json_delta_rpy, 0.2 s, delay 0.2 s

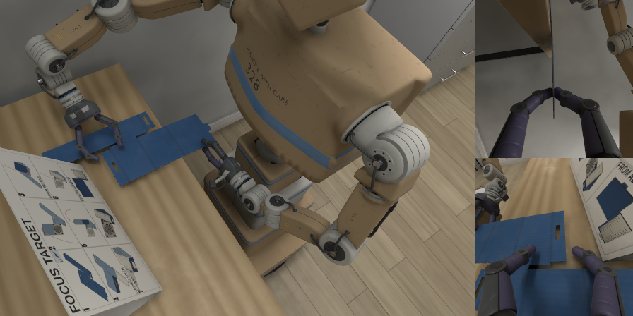R 454 -219 855, -13 76 -64, 98 1 -19, 59, tips 0 -38 146, 0 38 147. L 193 -118 812, 14 -99 2, -10 0 100, 0, tips 0 5 145, 0 -6 145. Base. Camera 519 359 1764, -35 -35 -87, -82 56 11

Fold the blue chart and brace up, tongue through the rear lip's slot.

{"right": {"position": {"x": -0.3, "y": -0.2, "z": -0.6}}, "left": {"position": {"x": -0.1, "y": 0.0, "z": -0.7}}}
